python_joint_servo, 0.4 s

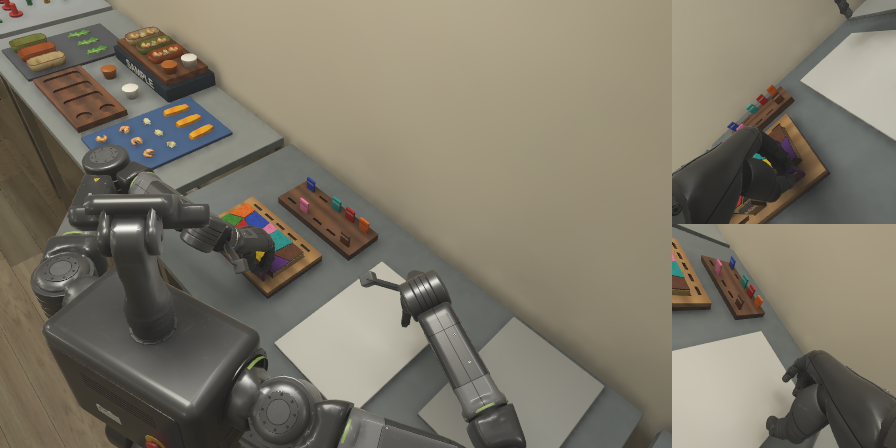R joints 120 84 -104 133 76 -68 43, 392 -298 112, 0 1 -100, 98 18 0, 34, tips 15 13 124, 15 81 126, 6 43 74, -10 40 66, -22 39 60. L joints 91 37 -84 140 52 -89 79, 355 52 65, 4 1 -100, -92 38 -4, 2, tips 15 -37 125, 23 -55 125, 6 -53 126, -10 -43 56, -22 -42 51. Torso joints 252. Base. Camera -225 -393 986, 63 28 -73, 47 -88 6
right.servo_j([2.102, 1.467, -1.817, 2.326, 1.330, -1.191, 0.745])
right.gripper.move(0.034)
right.move_thumb(0.015, 0.013, 0.124)
right.move_index(0.015, 0.081, 0.126)
right.move_middle(0.006, 0.043, 0.074)
right.move_ring(-0.010, 0.040, 0.066)
right.move_little(-0.022, 0.039, 0.060)
left.servo_j([1.581, 0.646, -1.474, 2.451, 0.905, -1.546, 1.383])
left.gripper.move(0.002)
left.move_thumb(0.015, -0.037, 0.125)
left.move_index(0.023, -0.055, 0.125)
left.move_middle(0.006, -0.053, 0.126)
left.move_ring(-0.010, -0.043, 0.056)
left.move_little(-0.022, -0.042, 0.051)
torso.move(0.252)
base.move(0.000, 0.000, 0.000)

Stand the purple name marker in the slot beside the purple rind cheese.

right.move_little(-0.021, 0.039, 0.060)
left.servo_j([1.589, 0.649, -1.464, 2.452, 0.920, -1.548, 1.379])
left.gripper.move(0.006)
left.move_thumb(0.015, -0.034, 0.125)
left.move_index(0.023, -0.058, 0.126)
left.move_middle(0.006, -0.055, 0.126)
